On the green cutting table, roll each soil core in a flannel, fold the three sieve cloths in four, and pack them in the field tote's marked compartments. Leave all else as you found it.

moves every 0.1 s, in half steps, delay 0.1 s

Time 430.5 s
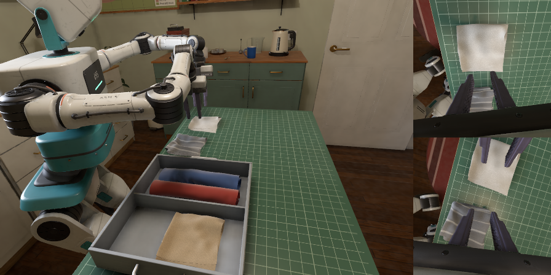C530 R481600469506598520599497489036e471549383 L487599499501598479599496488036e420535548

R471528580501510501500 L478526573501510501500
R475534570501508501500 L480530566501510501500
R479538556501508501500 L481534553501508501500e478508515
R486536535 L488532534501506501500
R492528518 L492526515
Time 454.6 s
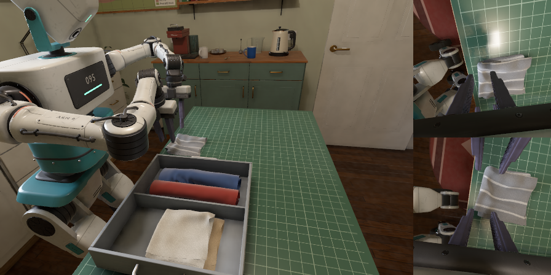C530 R455613444506598520597498477036e453557356 L461612469497598479597498477036e432539551

R497532506 L496538496
R498534504 L499538499
R501536501 L501534499
R500530500 L500528500
R499522499 L500522500
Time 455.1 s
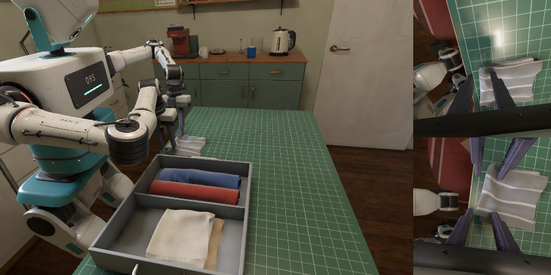C530 R454621446507598520597498476042e452562357 L460622468496598479597499476036e434543550

R500514500 L500514500
R500508500 L500508500
hold
hold
L500504500
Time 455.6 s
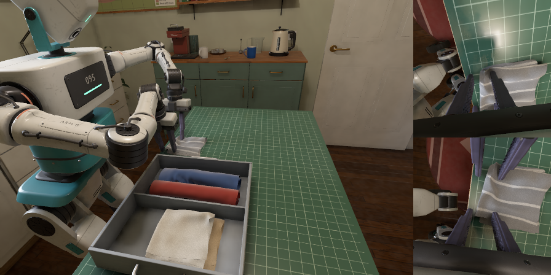C530 R454625446507598520597498476042e452564357 L461625468497598479597498476036e434544550

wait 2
R504502499499500501497 L501504499500500500497
R507502499499500501496 L504504499
L506504500
R506502497 L504504499501500501496
R504502499500500500497 L503504500501500501497
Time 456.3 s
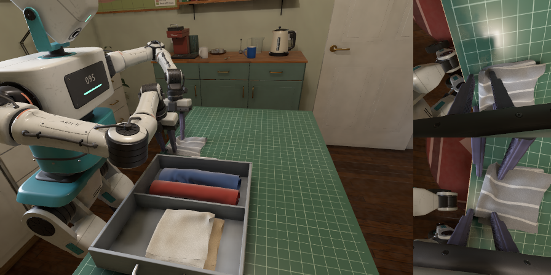C530 R455625445507598520597498476038e452563357 L461625467497598479597498476032e434544549

R504502499 L504504499
R504502499500500500497 L504504499499500501497
hold
R504502499500500500497 L503504500500500500497
R507502499 L504504499
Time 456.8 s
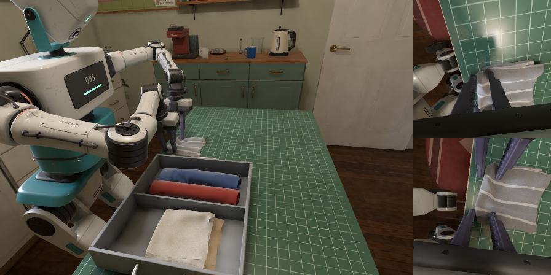C530 R456625445507598520597498476032e452563357 L462625467497598479597498476027e435544549

R507502499501500501497 L504504499501500501497
hold
R504502499500500500497 L504504499500500500497
hold
R504502499500500500497 L504504499500500500497
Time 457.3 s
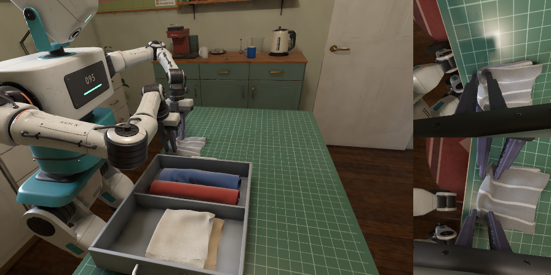C530 R457625445507598520597498476023e452563356 L463625467497598480597498476019e436544548

R506502497 L506504500
R506504497500502500497 L506504500499500501497
R506504497 L506504500
R507502499497500500497 L506504500500500500497
R509502497
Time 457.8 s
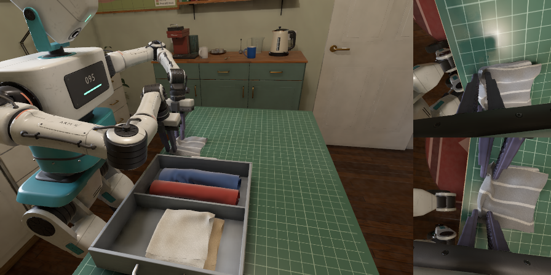C530 R457625445507598520597498476016e452563356 L464625467496598479597498476013e436544548

R506504497500500500497 L504504502500500500497
R506502497
R504502499500500500497 L501504501500500500497
hold
R504502499500500500497 L499504501500500500497
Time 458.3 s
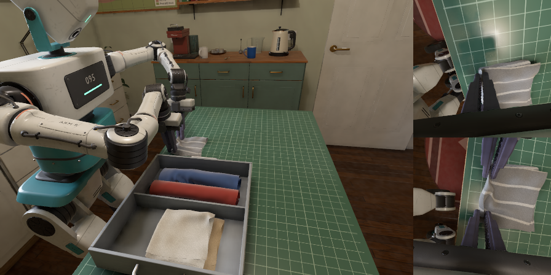C530 R458625444507598520597498476012e452563356 L464625467497598479597498476005e436544548

hold
R503504500
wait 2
R501502499500500500497 L499504501501500501508
hold
R501504499
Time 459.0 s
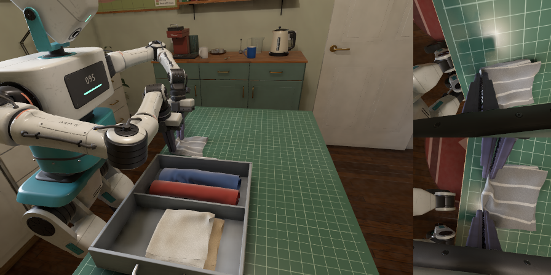C530 R459625445507598520597498476002e452563356 L464625467497598479597498476003e436544548

L499504501500500500508
hold
hold
hold
R499502499
R496502501
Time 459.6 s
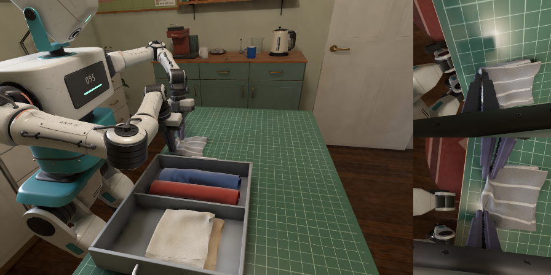C530 R459625445507598521597498476002e452563356 L464625466498598479597497476004e436544548

R491502503
R489502502
R489502502
R489502502
R489502502
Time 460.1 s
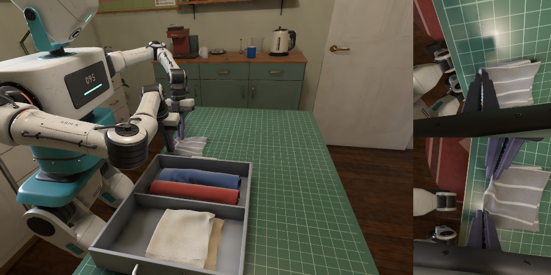C530 R456625445507598520597498476002e452563356 L464625466497598479597497476004e436544548

R489502502
R491502503
hold
hold
R499502501
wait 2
R500498500
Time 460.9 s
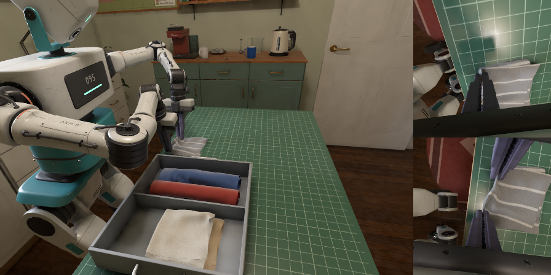C530 R454625445507598520597498476002e452563357 L464625466497598479597497476004e436544548

R500494500
R506490500
R507484499
R510482499500500503500
R510482499
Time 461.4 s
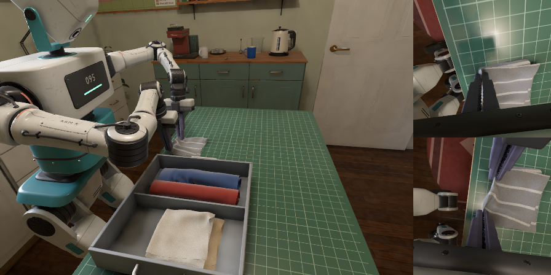C530 R455622445506598520597499476002e452562357 L464625466497598479597497476004e436544548

R511484498
R509486497
R507490499
hold
R501498499501500501500
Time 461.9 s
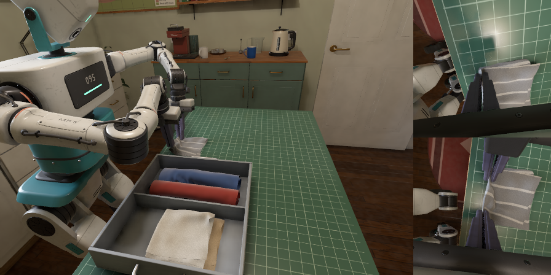C530 R457618445505598520597499476002e453560356 L464625467497598479597497476004e436544548

hold
hold
hold
R499502501500500500531
R497502503
R494500503
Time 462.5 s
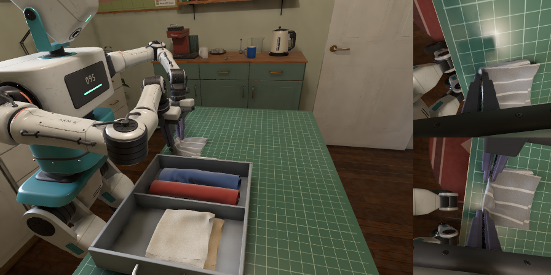C530 R457618445505598521597500476002e453560356 L464625466497598479597497476004e436544548

R494500503
hold
R499504501
R499510501
R500516503
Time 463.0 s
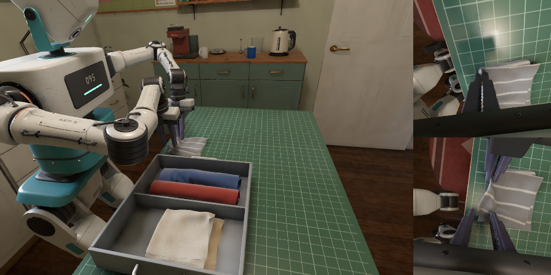C530 R456619445505598521597500476033e453560356 L464625466497598479597497476004e436544548

R500520503
R500520503
R501518501
R501514501
R500510500
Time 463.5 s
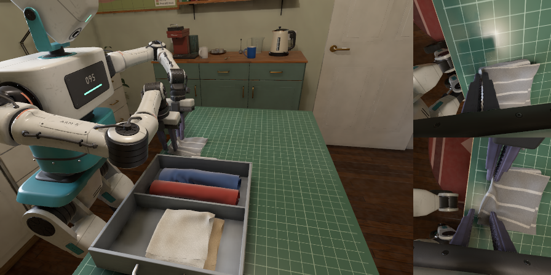C530 R456624446505598521597500476033e452563357 L464625467497598479597497476004e436544548

R500506500
hold
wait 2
R503504500499500501497
hold
R504504499
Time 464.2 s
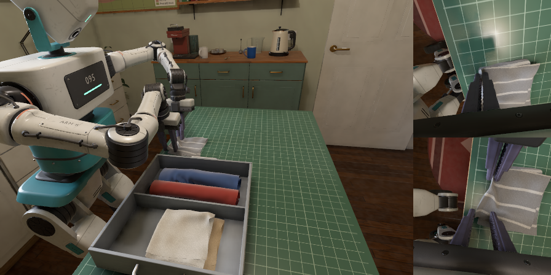C530 R456625446505598520597500476032e452563357 L464625467498598479597497476004e436544548

R504504499501500501497
R504504499
R504504499500500500497
hold
R504504499500500500497
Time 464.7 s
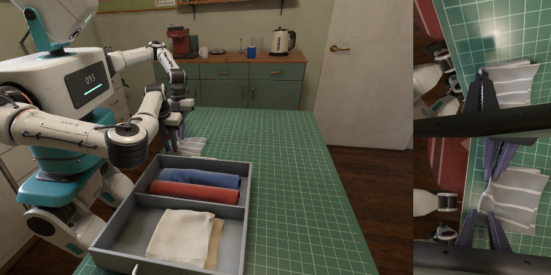C530 R457625446505598521597500476024e452563357 L464625466498598479597497476004e436544548

hold
R504504499499500501497
hold
R504504499500502500497
R506504497
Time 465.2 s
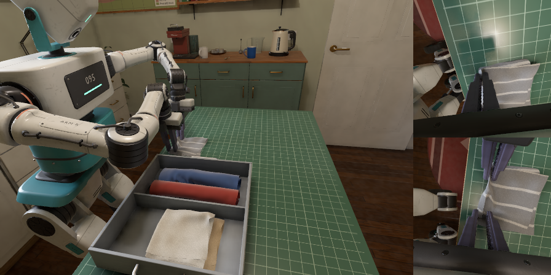C530 R458625445504598520597500477018e452563357 L464625467498598479597497476004e436544548

R506504497500500500497
hold
R506504497500500500497
R507504499
R507504499500500500497
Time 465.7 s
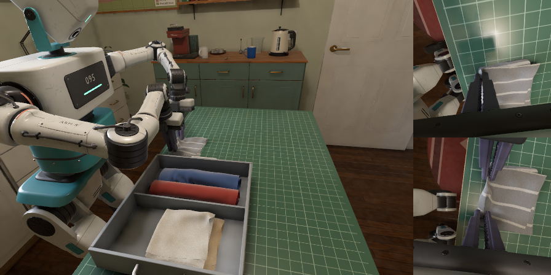C530 R459625445505598521597500476010e452563356 L464625467498598479597497476004e436544548

hold
hold
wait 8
R503502497500502500497 L500502503501500501505
R501500499 L500500503
R501500499
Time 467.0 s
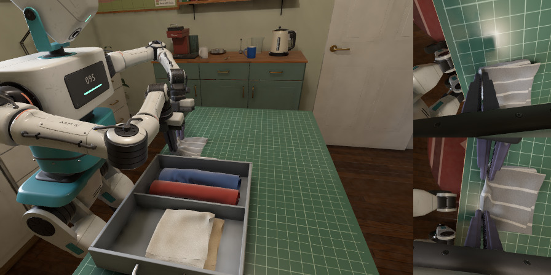C530 R459624445504598521597501476005e452563356 L464625467497598479597498476004e436544548

R501500499499500499505 L500500500500500500505
R501502499499500499505
hold
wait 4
R501496499 L500494500
R503490500 L503490500e500486500
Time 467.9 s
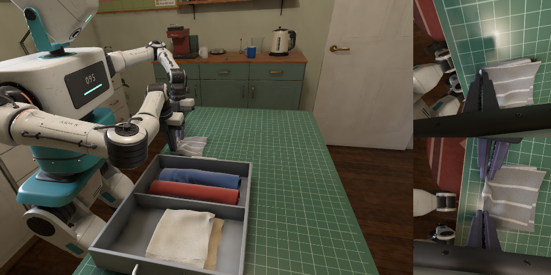C530 R459624445505598521597500476002e452563356 L464625467497598480597498476004e436544548

R504484499 L504484499e501486499
R504480499 L506478497
R507476499 L509476497
R510474499 L510476499
R511476498 L509476497
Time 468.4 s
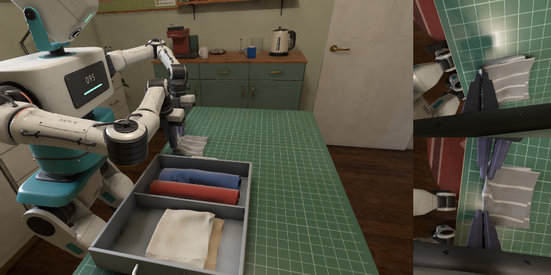C530 R461620445505598521597500476002e452560356 L466620466497598480597498476004e437541547

R509480497 L509480497
R504488499
L503496500
hold
hold
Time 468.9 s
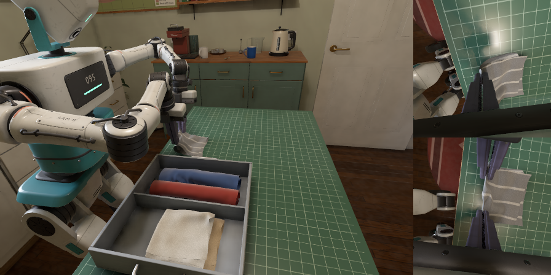C530 R462615444505598521597500476002e453558356 L467616466497598480597498476004e437540547

hold
R506496500 L504496499
R510492499 L509492497
R513490496 L513490496
R513490496 L513492496
R510492496 L510494499
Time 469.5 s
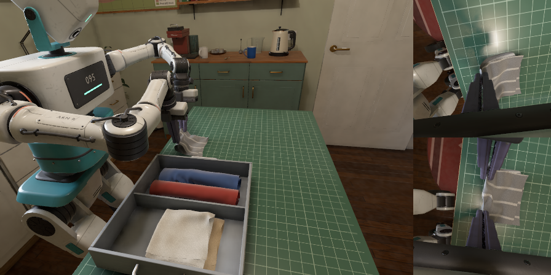C530 R464614444505598521597500476002e453557356 L469614465497598479597498476004e438539546

R507496499 L507494499
R504498499
hold
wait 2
R500502500500500500528
R503504500
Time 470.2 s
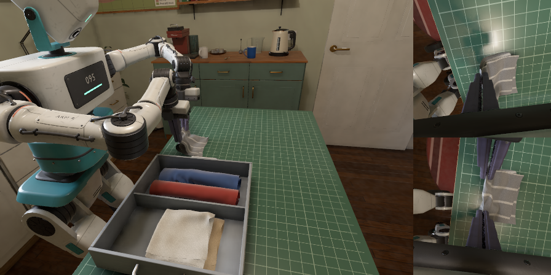C530 R466613443505598521597500476002e453556356 L471613465497598480597498476004e439539546

R503506500
R500508500
R500508500
R500506500
hold
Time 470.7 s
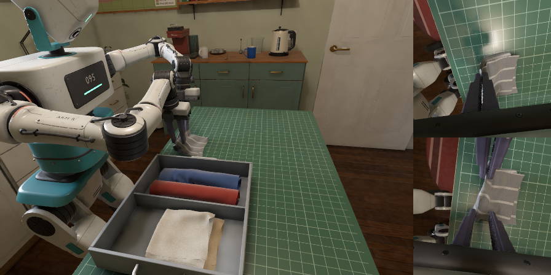C530 R466614443505598521597500476030e453557356 L471613465497598480597498476004e439539546

hold
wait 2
R497500500500500500512
R494498500
R493500501
R494502503
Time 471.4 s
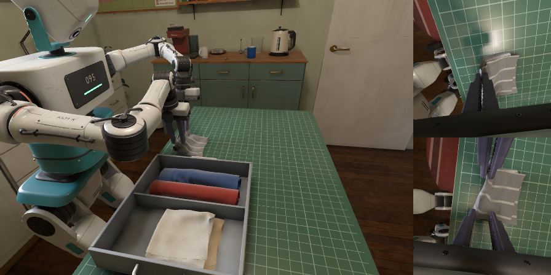C530 R466614443505598521597500476030e453557355 L471613465497598480597498476004e439539546

R494508503
R497512500
R500516500
R500518500
R500518500
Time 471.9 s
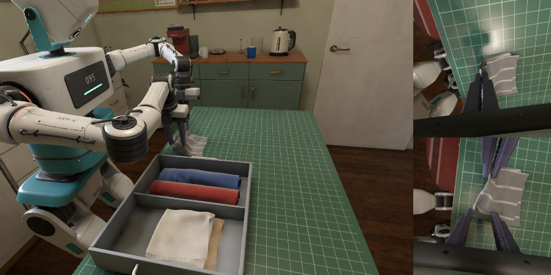C530 R465617444505598521597500476042e453559356 L471613465497598480597498476004e439539546

R500514500
R500510500
R500506500
R500504500
hold
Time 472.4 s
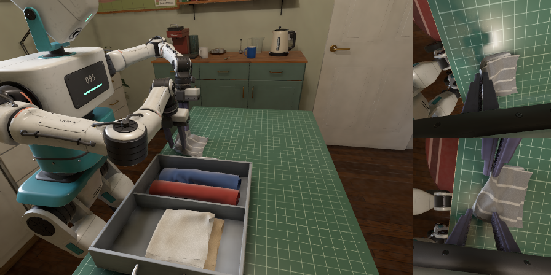C530 R465620444505598521597500476042e452560356 L471613465497598480597498476004e439539546

hold
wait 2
R501496499
R504490499
R506486497
R506482497
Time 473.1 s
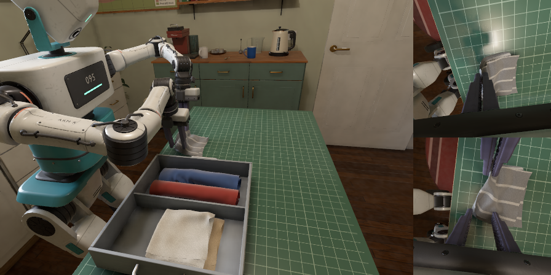C530 R465620444505598521597500476042e452560355 L471613465497598480597498476004e439539546

R507478496
R507478496
R504478496
R504478496
R506480497
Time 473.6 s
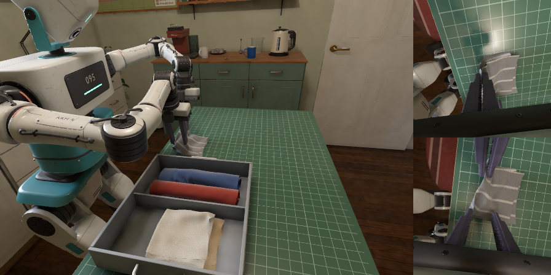C530 R467614443505598521597500476042e453557355 L471613465497598480597498476004e439539546

R506482497
R503486497
R501490499
hold
hold
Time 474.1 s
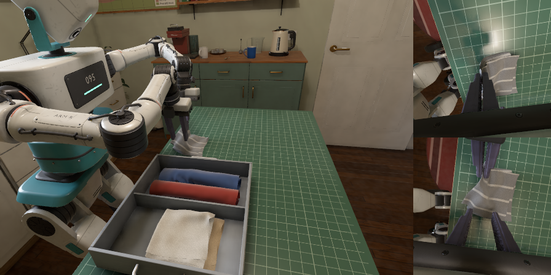C530 R468609442505598521597500476042e453555354 L471613465497598480597498476004e439539546

hold
R500500500
R499498501500500497530
R496494504499500490500
R493490510498500483500
R487484515496500476500
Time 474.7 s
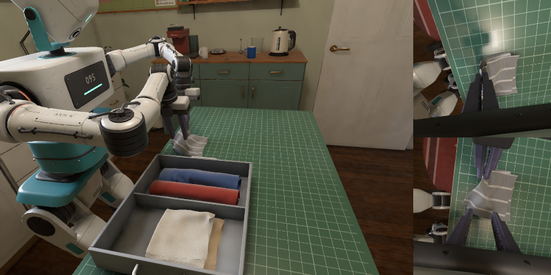C530 R467609442508598520597497476042e453554355 L471613465497598480597498476004e439539546

R484484515497500470500
R483492514497498467500
R484500515495498469500
R483510516494500470500
R483516516497500470500
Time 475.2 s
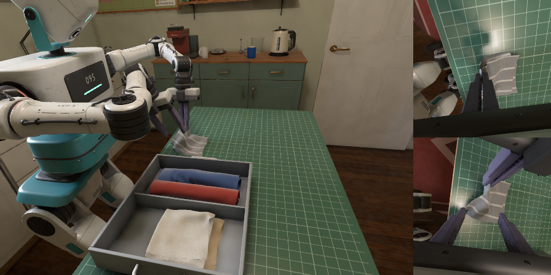C530 R463606447537591517592467477072e454548361 L471613465497598480597498476004e439539546

R483518514497498470500
R488522511497498473500
R497530508496500479500
R504532504496500487500
R510526499496500493500
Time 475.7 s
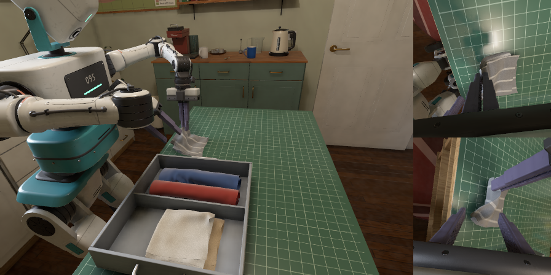C530 R460613450558580514581445480072e454548373 L471613465497598480597498476004e439539546

R511520498
R511514498
hold
R501502499
hold
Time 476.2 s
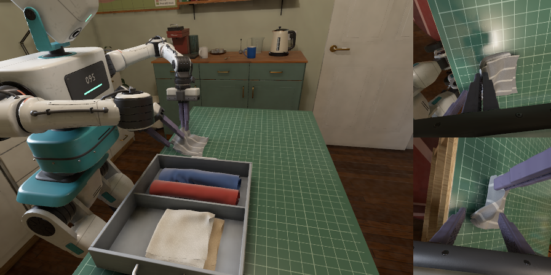C530 R462617450560579513580443480072e454550374 L471613465497598480597498476004e439539546

hold
R504500502
R510500502
R514500503
R518500502
R518500499
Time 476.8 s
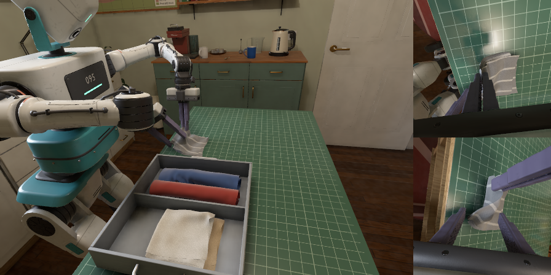C530 R465617450560579513580443480072e454550374 L471613465497598480597498476004e439539546

R519500496
R519498496
R519496493
R516494491
R514492489
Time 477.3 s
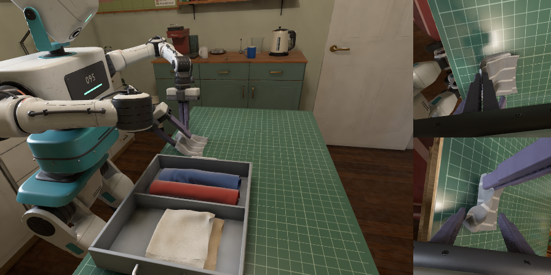C530 R470617449560579513580443480072e454549371 L471613465497598480597498476004e439539546

R513492490
R512490489
R510488488
R510490488
R507492490
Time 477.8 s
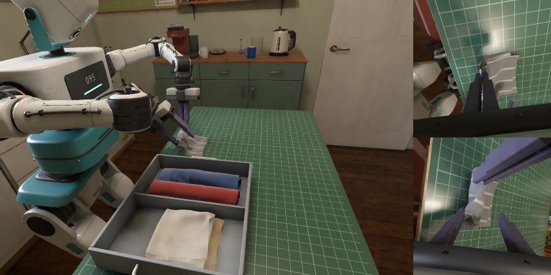C530 R473614446560579513580443480072e454547366 L471613465497598480597498476004e439539546

R506494495
R503496497
hold
hold
R501502501500500500495
R503506500
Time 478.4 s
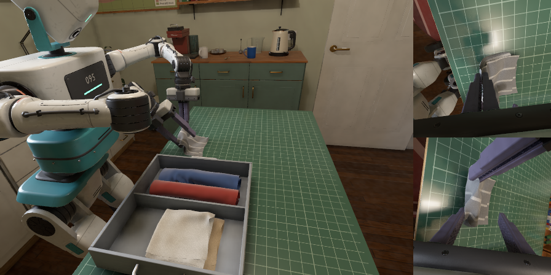C530 R474613445560579513580443480072e454546364 L471613465497598480597498476004e439539546

R501508501
R499508501500500500495
R494510503
R493512504501500499495
R490512504
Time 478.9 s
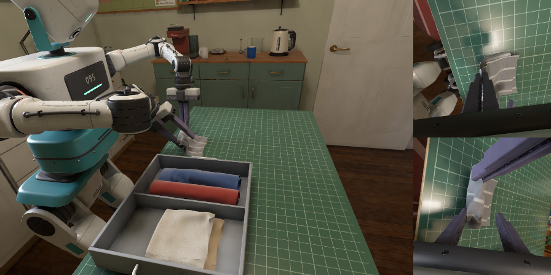C530 R474615445560579513580443480057e454548365 L471613465497598480597498476004e439539546

R489510502500500500495
R491508503
R494504503500500500495
hold
R500500500500500500495
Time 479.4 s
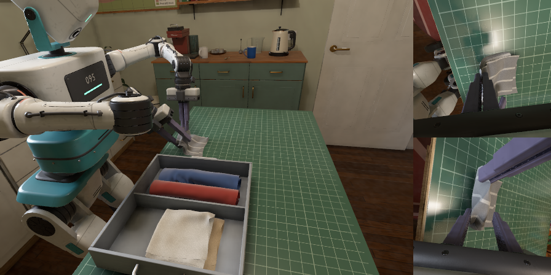C530 R472617446560578514579442480047e454549367 L471613465497598480597498476004e439539546

hold
R500500500500500500495
hold
R500500500500500500497
hold
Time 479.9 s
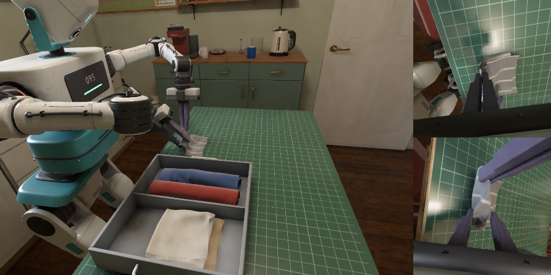C530 R472617446560578514579442480034e454549367 L471613465497598480597498476004e439539546

hold
R500500500500500500497
hold
R500502500500500500497
hold
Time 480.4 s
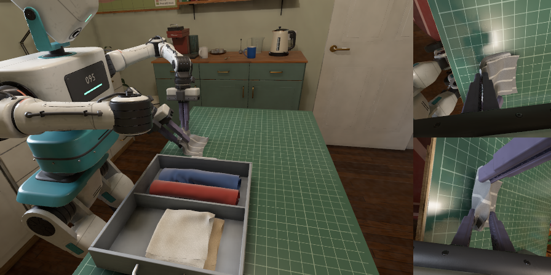C530 R472617446560578514579442480028e454549367 L471613465497598480597498476004e439539546

R500500500500500500497
hold
R500500500500500500497
hold
R500500500500500500497
